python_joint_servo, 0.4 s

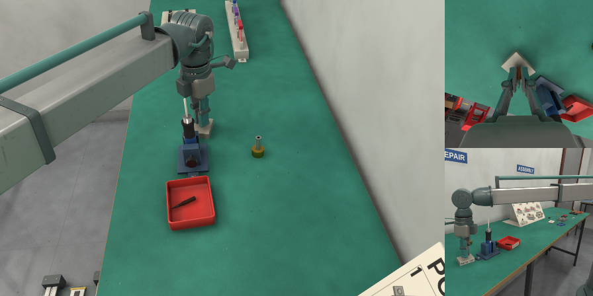R joints 34 85 268 267 0 -85 -160, 868 -560 38, 0 0 -100, -81 -58 0, 7. Torso joints 659. Camera 149 -584 604, 73 -2 -68, -7 -100 -5
arm.servo_j([0.599, 1.487, 0.268, 0.267, -0.002, -1.485, -2.792])
arm.gripper.move(0.007)
torso.move(0.659)

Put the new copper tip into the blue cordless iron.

arm.servo_j([0.600, 1.514, 0.267, 0.265, -0.002, -1.512, -2.792])
arm.gripper.move(0.000)
